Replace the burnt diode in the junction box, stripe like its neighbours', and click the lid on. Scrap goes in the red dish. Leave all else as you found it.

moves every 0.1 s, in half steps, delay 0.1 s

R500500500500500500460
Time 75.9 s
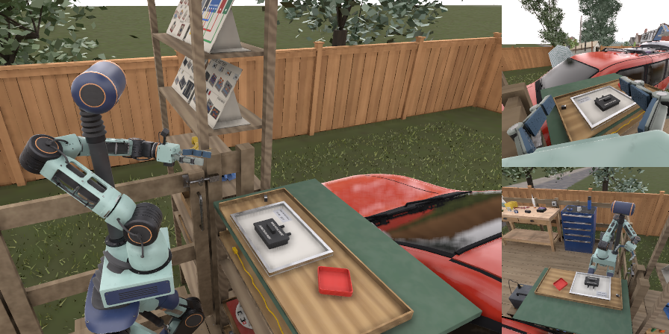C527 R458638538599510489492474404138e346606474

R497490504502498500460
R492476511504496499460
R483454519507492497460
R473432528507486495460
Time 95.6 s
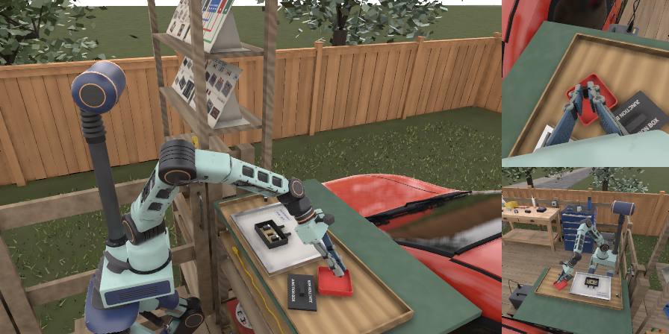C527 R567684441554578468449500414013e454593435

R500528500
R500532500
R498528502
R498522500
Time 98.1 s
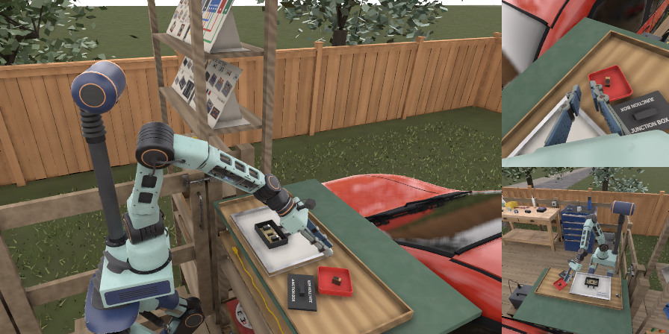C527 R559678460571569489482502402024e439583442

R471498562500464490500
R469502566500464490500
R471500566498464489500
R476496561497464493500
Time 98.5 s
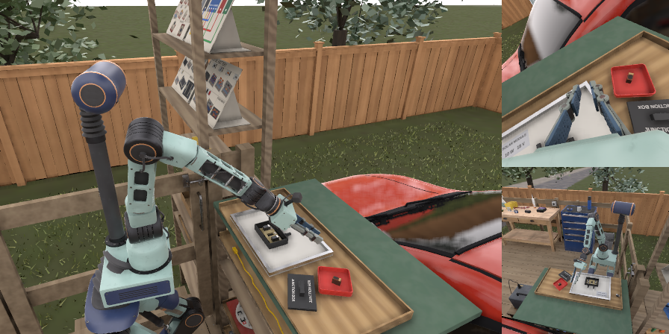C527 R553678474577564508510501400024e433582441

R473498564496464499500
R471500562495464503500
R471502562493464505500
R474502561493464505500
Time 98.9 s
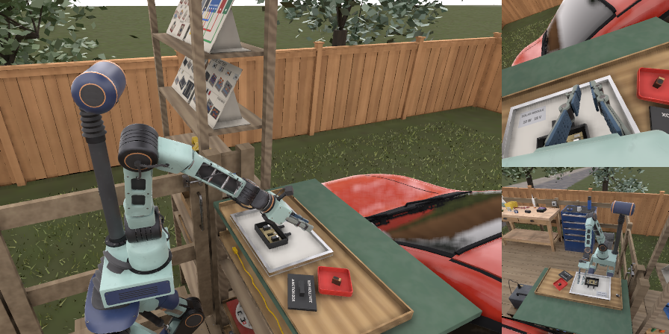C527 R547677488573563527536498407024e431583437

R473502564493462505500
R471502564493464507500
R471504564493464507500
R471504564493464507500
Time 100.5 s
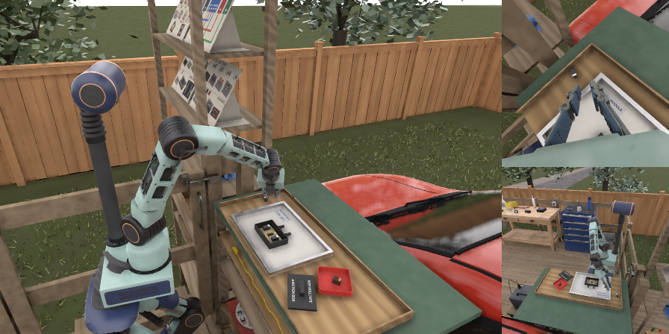C527 R522680543507581558600498490024e453585456

R488502524498484502500
R494500513
hold
hold
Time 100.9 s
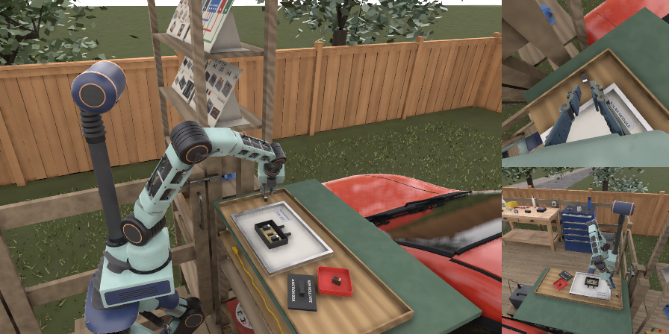C527 R519681550498583555600500504024e459589457

hold
hold
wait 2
R497516520e516510499
R496532538e534520504
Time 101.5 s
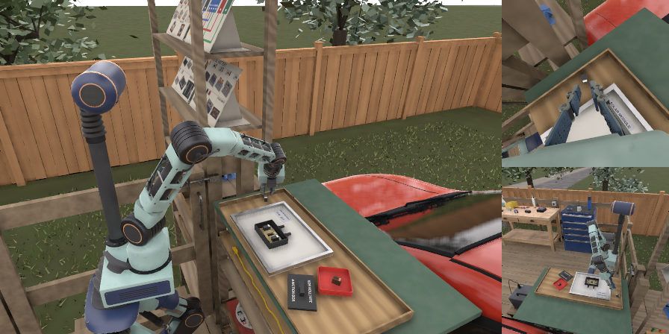C527 R519681550498583556600500503024e459588457

R497542544
R497542540e537524512
R497540532e536526506
R498534524
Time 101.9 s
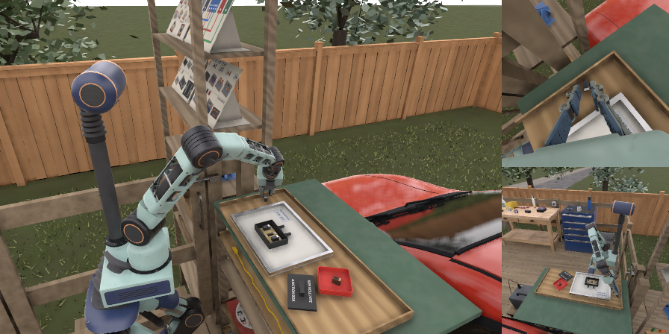C527 R518689558498583556600501503024e467593459

R500516512
hold
hold
hold
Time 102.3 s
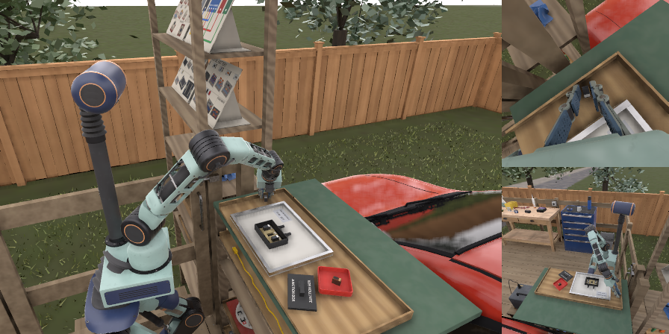C527 R518693562498583556600500503024e471596460

R500500500
hold
hold
R500500500500500500476
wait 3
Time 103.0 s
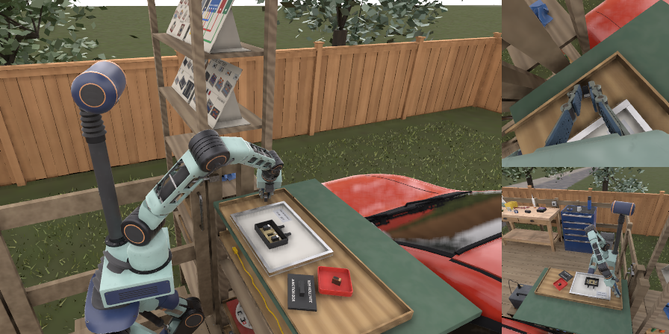C527 R518693562498583556600500503014e471596460

hold
hold
R500488500
R500466500
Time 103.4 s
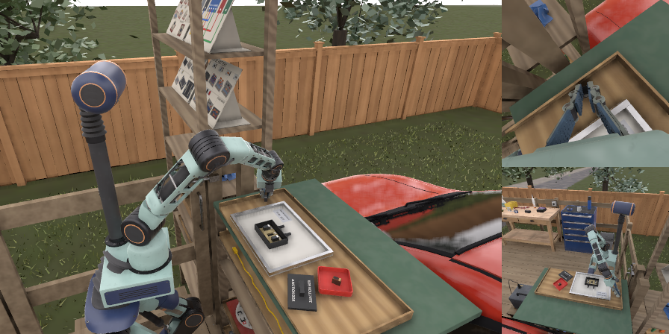C527 R518693562498583556600500503013e471596460

R499446492500494498500
R499440480500484498500
R502448462498468500500
R503470448496450499500
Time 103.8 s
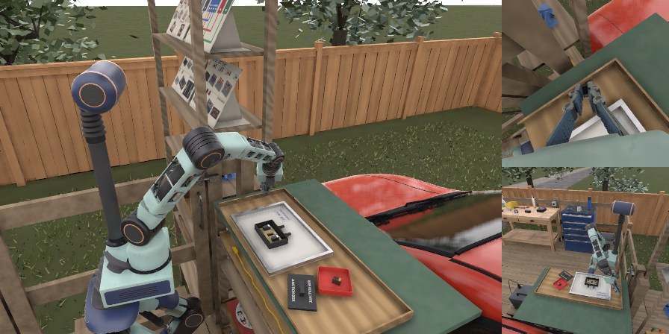C527 R518683559496583556600499508013e467593458

R504486438494440497500
R503494432495436495500
R501496431495436495500
R503498432494436497500
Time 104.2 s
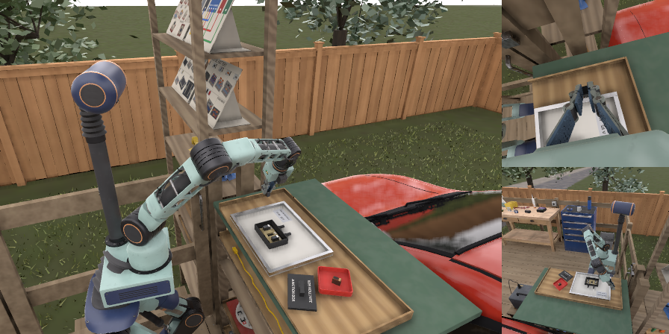C527 R519679546477585547588497548013e473600453

R503498432492434497500
R503500436493436495500
R503500436493434495500
R505502436492436497500
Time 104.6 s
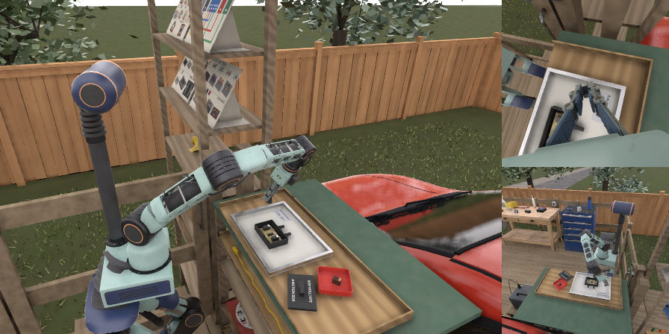C527 R519678532463588528556497583013e481607452

R505504434494436501500
R505504424497436508500e522526514
R505506420498438512500
R505508422498438514500
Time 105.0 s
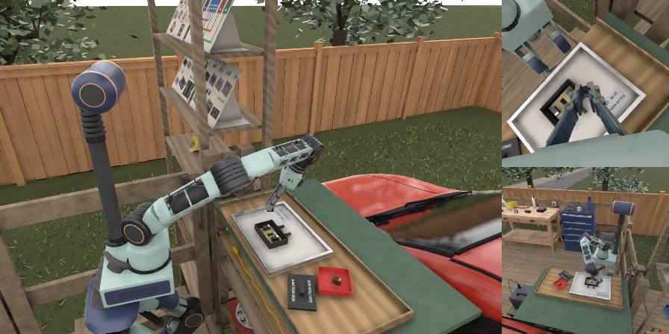C527 R520678517454589505511500599013e485613455

R503516432498438514500
R504526442498442512500
R503532458497458508500
R501536480497482504500
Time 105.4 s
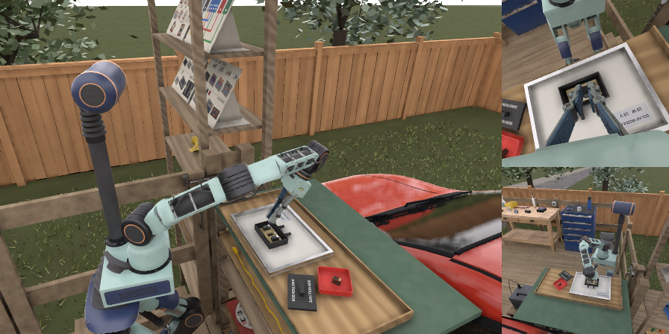C527 R521681501449584483467500594013e490619456

R499530494
R500516498
hold
hold
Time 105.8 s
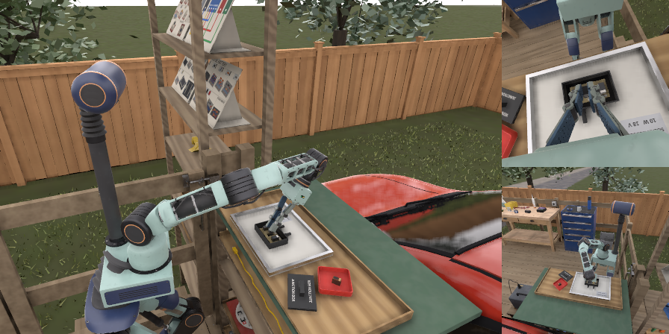C527 R521687498449583477460500592013e491622456

hold
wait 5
R496506501500498500500
R491512503
R494512501
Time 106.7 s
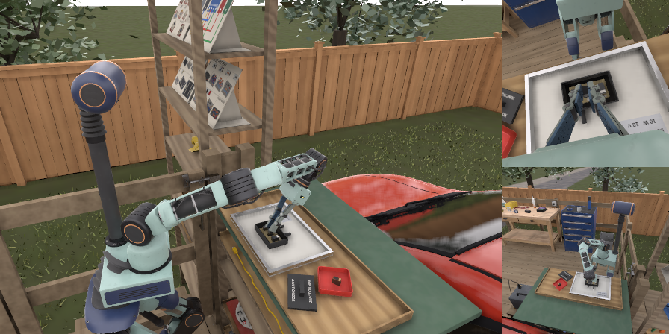C527 R520688499449583477459500591013e491622455

R498510500
R502510500
R502512500
R500514500
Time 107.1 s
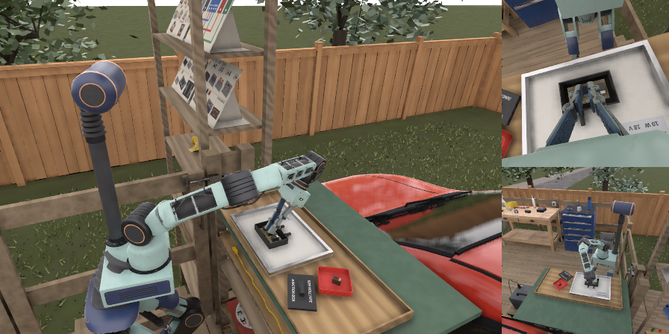C527 R520690499449583477459500591013e491622455

R500514500
R500506500
hold
R500502500
hold
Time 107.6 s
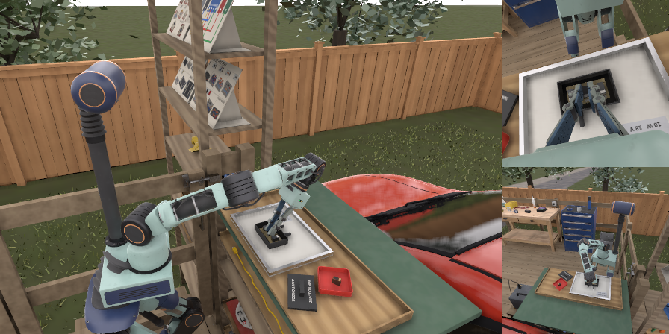C527 R520692499449583477459500591013e492623455

hold
R500502500500500500510
R500502500500500500508
hold
hold
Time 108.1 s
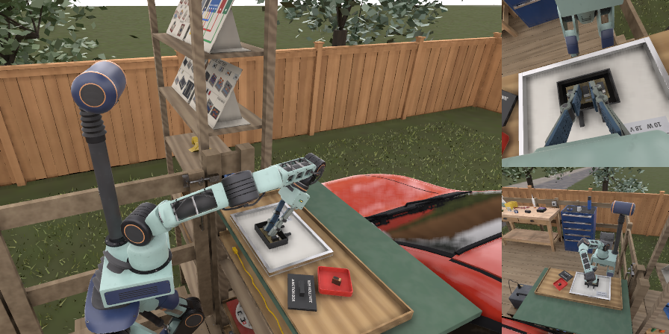C527 R520692499449583477459500591021e492623455

R500488500
R500466500
R501454492502492498500
R501458480502478498500
